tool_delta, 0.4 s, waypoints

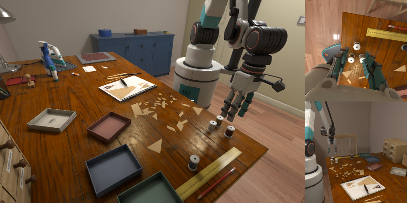R 318 315 446, -1 100 1, -88 0 -48, 52. Camera 425, 2 53 85, 100 -5 0

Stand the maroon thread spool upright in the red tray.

R514497522501501497500
